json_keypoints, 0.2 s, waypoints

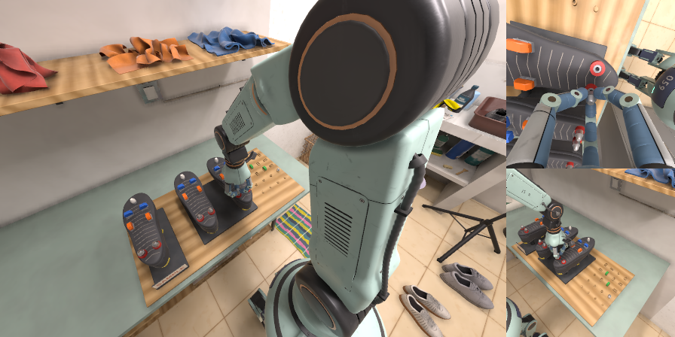R 357 -9 187, 0 1 -100, -96 28 0, 13, tips 0 -13 147, 12 7 146, -14 8 146. Base. Camera 35 163 714, 53 -40 -75, -60 -80 0
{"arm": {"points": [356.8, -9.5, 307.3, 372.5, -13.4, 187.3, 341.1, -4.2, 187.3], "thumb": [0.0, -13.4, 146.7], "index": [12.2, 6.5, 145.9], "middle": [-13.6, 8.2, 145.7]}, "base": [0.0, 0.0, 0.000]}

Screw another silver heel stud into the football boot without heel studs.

{"arm": {"points": [357.5, -10.1, 301.3, 367.2, -12.2, 181.3, 348.0, -6.6, 181.3], "thumb": [0.0, -0.4, 140.4], "index": [-2.1, -3.0, 136.9], "middle": [1.2, -2.5, 135.9]}, "base": [0.1, 0.1, 0.000]}
